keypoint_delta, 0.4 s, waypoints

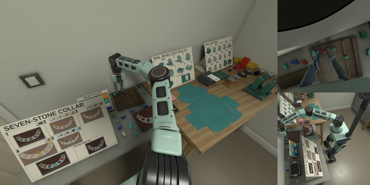R -155 643 720, -4 99 10, 92 0 38, 27. Base. Head -29 43. Camera 1557, 0 68 73, 100 0 0

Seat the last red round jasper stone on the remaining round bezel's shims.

R501518500500500501500500501 B500500500
